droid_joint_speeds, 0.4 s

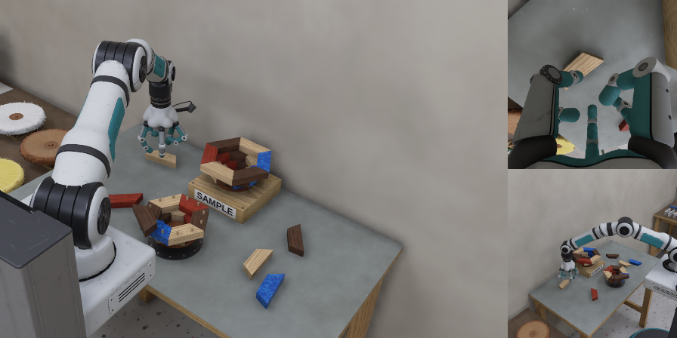R joints -26 62 60 0 58 -159, 683 304 80, -1 -1 -100, -100 -8 1, 57, tips 0 -36 146, 26 -8 108, 21 30 147, -21 29 147, -25 -9 108. Torso joints 756. Base. Camera -457 -633 1048, 72 38 -58, 52 -85 8

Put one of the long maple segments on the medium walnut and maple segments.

[-0.01, 0.31, -0.54, 0.00, 0.22, -0.11, 0.64, 0.000, 0.000, 0.000, 0.000, 0.000, 0.000, 0.000, 0.000, 0.000, 0.000, 0.000, 0.000, 0.000, 0.000, 0.000, 0.000, 0.000, 0.000, 0.000]
